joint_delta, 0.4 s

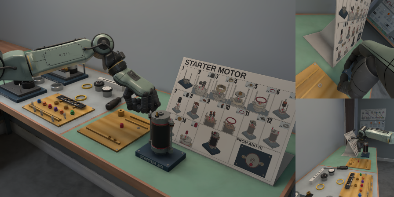R joints -31 17 81 -30 -73 52, 639 229 90, 3 -1 -100, 94 -33 4, 5, tips 22 39 129, 24 74 130, 8 53 89, -13 48 79. Torso joints 829. Base. Camera 764 -689 580, -10 90 -42, 99 11 -1

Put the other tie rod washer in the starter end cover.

R437556327420476750499t500501500i500500500m500500500r500500500 B500500500
